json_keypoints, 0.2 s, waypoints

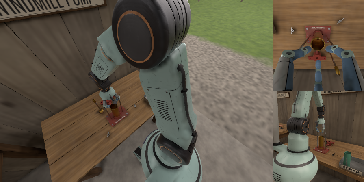R 395 89 243, 0 0 -100, 50 87 0, 47, tips 0 -31 147, 27 16 147, -28 16 146. Base. Camera 29 162 796, 47 -39 -79, -64 -77 0
{"arm": {"points": [394.5, 89.7, 362.9, 378.1, 60.1, 243.0, 411.7, 118.4, 242.9], "thumb": [0.0, -31.1, 146.6], "index": [27.4, 15.7, 146.7], "middle": [-28.0, 15.7, 146.5]}, "base": [0.0, 0.0, 0.000]}

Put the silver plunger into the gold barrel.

{"arm": {"points": [415.3, 105.2, 396.9, 400.9, 79.3, 277.0, 430.1, 130.0, 276.9], "thumb": [0.0, -28.1, 146.6], "index": [24.4, 13.7, 146.7], "middle": [-24.0, 13.7, 146.5]}, "base": [-0.1, 0.0, 0.000]}
